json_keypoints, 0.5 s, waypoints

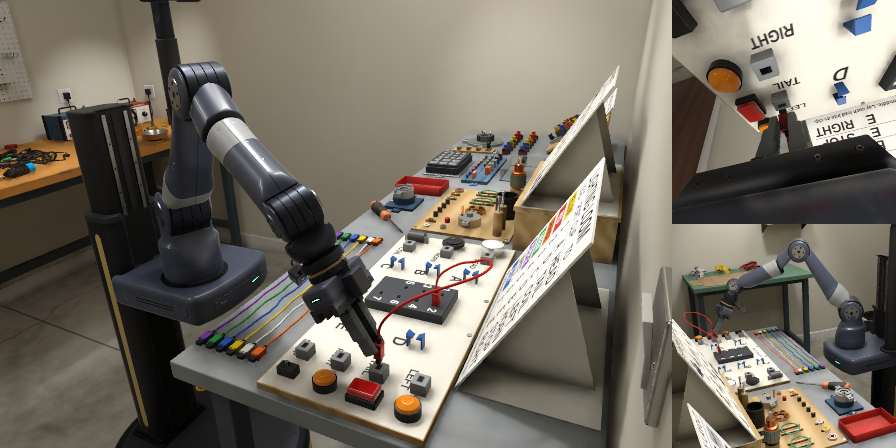R 655 -229 72, 52 0 -86, 1 100 0, 14. Base. Camera 924 -781 511, -46 81 -37, 88 48 -6
{"arm": {"points": [592.8, -229.0, 174.8, 654.9, -246.0, 72.1, 655.2, -212.3, 72.2]}, "base": [0.0, 0.0, 0.000]}

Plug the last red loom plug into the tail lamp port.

{"arm": {"points": [592.0, -229.7, 165.6, 654.2, -239.1, 62.8, 654.4, -218.8, 63.1]}, "base": [0.0, -0.1, 0.000]}
